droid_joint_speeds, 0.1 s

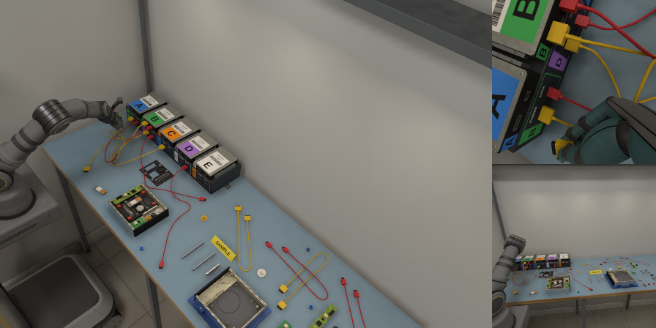R joints 26 46 48 101 129 -17 -18, 585 184 77, 53 78 -34, 8 -44 -89, 1, tips 12 31 104, 18 44 106, 3 45 105. Torso joints 564. Base. Camera -26 -1078 1203, 54 45 -72, 71 -70 10

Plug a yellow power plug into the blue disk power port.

[0.33, 0.44, 0.31, -0.08, 0.26, 0.22, 0.09, 1.00, 0.000, 0.000, 0.000, -0.001, -0.005, -0.010, 0.000, 0.000, 0.000, 0.000, 0.000, 0.000, 0.00]
